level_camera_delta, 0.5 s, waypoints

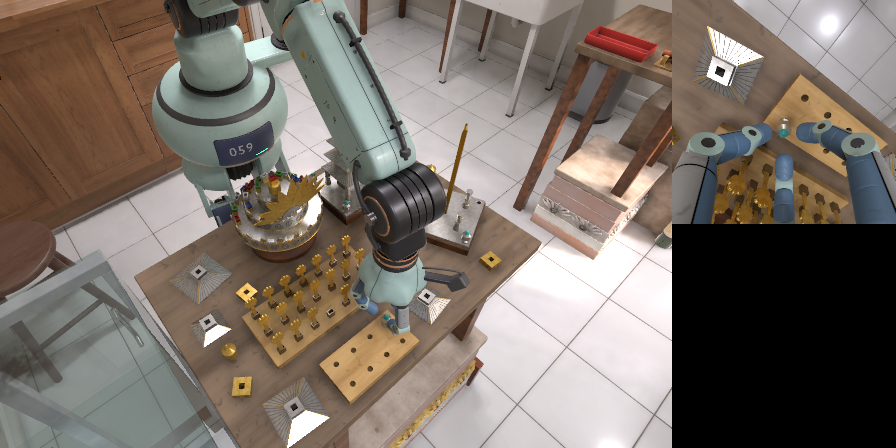R 64 591 324, 0 100 1, -69 0 -72, 28, tips 0 -22 146, 19 11 146, -19 11 147. Base. Camera 655, -2 76 65, 100 3 0

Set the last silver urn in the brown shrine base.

R500528500499500500501t500500500i500500500m500500500
